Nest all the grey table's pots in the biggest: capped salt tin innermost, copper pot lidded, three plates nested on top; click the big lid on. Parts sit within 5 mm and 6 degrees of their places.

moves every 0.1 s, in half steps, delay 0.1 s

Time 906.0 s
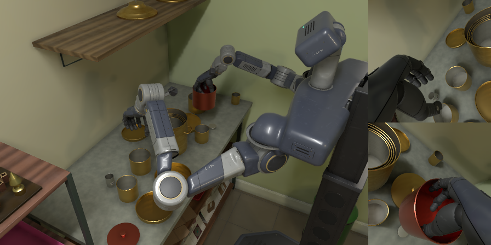C536 R522689566509600496413510548054t510515627i524604623m504564625r487606624l472567609e609665569 L460673476500600500561500420043t515482624i521425625m504424625r488424622l472422610e490658386

R427460430500488500500e415466480
R423478429500488500500e414474472
R420490428500488500500e420478467
R421496427500488500500e419480459
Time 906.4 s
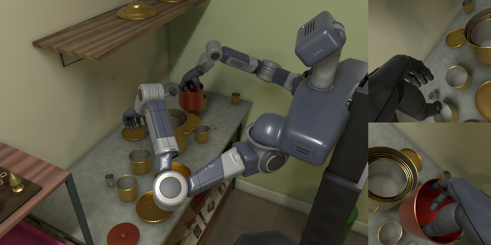C536 R504682551510599497409511539054t510515627i524604623m504564625r487606624l472567609e590659563 L460673475500600500561500420043t515482624i521425625m504424625r488424622l472422610e490658386

R421498427500488500500e421482453
R427500430501488502500e431482452
R446506448501490502500
R467514468500492500500
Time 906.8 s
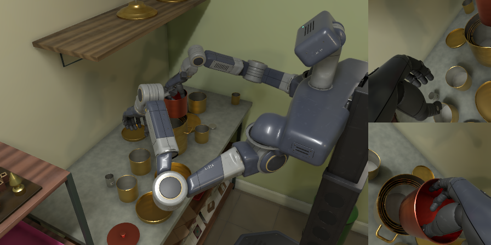C536 R487682536511599498406512531054t510515627i524604623m504564625r487606624l472567609e575655553 L460673475500600500561500420043t515482624i521425625m504424625r488424622l472422610e490658386

R487510487
R500502497
R504498502
hold
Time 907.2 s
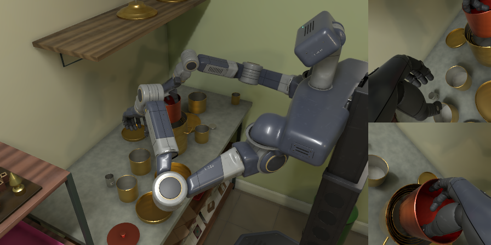C536 R484684533512599498405512528054t510515627i524604623m504564625r487606624l472567609e573656552 L460673475500600500560500420043t515482624i521425625m504424625r488424622l472422610e490658386

hold
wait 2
R506496501
hold
hold
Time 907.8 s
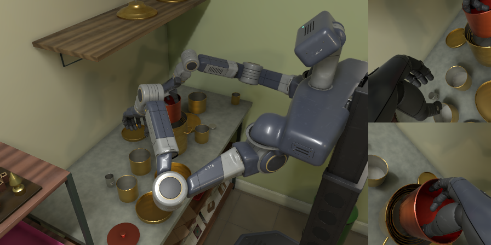C536 R484684533512599498405512528054t510515627i524604623m504564625r487606624l472567609e574656552 L460673475500600500561500420043t515482624i521425625m504424625r488424622l472422610e490658386

R503498500
hold
R503508500
R502526503
R504542505500500503500
